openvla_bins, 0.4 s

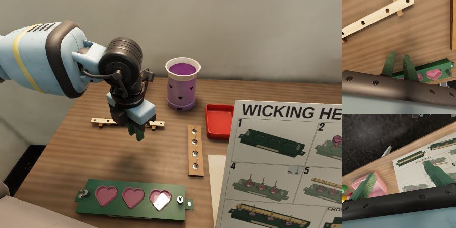R 437 119 89, 0 67 75, -96 -20 18, 110. L -94 52 453, -3 70 71, 78 46 -42, 20. Base. Head 16 48. Camera 456, 0 -67 -74

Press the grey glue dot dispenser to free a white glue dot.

128 128 128 128 128 128 255 102 66 183 135 113 103 56 128 128 128 128 128
